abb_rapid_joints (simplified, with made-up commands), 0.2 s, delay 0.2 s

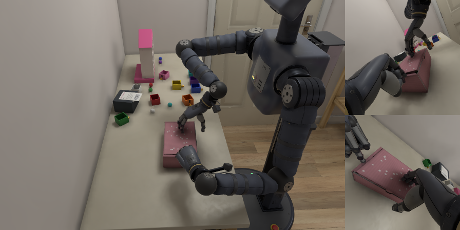R joints 83 12 -105 123 43 -96 121, 391 28 92, -1 5 -100, 100 -9 -2, 79, tips 15 1 125, 21 93 126, 4 95 125, -12 94 122, -28 94 107. L joints 4 17 13 102 91 -90 -61, 433 176 79, 7 -63 -77, -31 72 -62, 0, tips 21 -44 80, 17 -49 125, 6 -44 74, -10 -40 67, -22 -38 60. Torso joints 709. Base. Camera 541 875 849, -6 -79 -62, -100 9 -2
T_ROB_R: MoveAbsJ [83.2,11.6,-105.1,122.7,43.0,-95.9,120.9], v10, fine, tool0;
T_ROB_R: g_MoveTo 78.5;
T_ROB_R: Set_thumb [14.8,0.6,124.7];
T_ROB_R: Set_index [21.2,93.4,125.7];
T_ROB_R: Set_middle [3.6,94.8,125.0];
T_ROB_R: Set_ring [-12.1,93.7,121.8];
T_ROB_R: Set_little [-28.0,94.3,106.9];
T_ROB_L: MoveAbsJ [3.7,17.0,13.1,102.2,91.5,-89.8,-61.5], v10, fine, tool0;
T_ROB_L: g_MoveTo 0.0;
T_ROB_L: Set_thumb [20.9,-44.0,80.2];
T_ROB_L: Set_index [16.9,-49.3,125.0];
T_ROB_L: Set_middle [6.3,-43.7,74.3];
T_ROB_L: Set_ring [-9.7,-40.1,66.5];
T_ROB_L: Set_little [-22.3,-38.3,59.8];
Set_torso [709.4];
Set_base [0.0,0.0,0.0];

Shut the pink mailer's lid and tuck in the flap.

T_ROB_R: MoveAbsJ [83.2,11.7,-105.0,122.6,43.0,-95.6,121.0], v20, fine, tool0;
T_ROB_R: g_MoveTo 77.0;
T_ROB_R: Set_thumb [15.0,0.0,124.7];
T_ROB_R: Set_index [21.1,93.5,125.9];
T_ROB_R: Set_middle [3.6,90.3,125.9];
T_ROB_R: Set_ring [-12.1,93.2,121.7];
T_ROB_R: Set_little [-27.4,95.0,107.3];
T_ROB_L: MoveAbsJ [3.9,17.0,13.3,102.1,91.4,-90.0,-61.6], v10, fine, tool0;
T_ROB_L: Set_thumb [21.5,-43.8,80.3];
T_ROB_L: Set_index [23.9,-19.3,108.0];
T_ROB_L: Set_middle [6.3,-43.4,74.2];
T_ROB_L: Set_ring [-9.9,-40.5,67.0];
T_ROB_L: Set_little [-22.5,-38.5,59.7];
Set_torso [708.4];
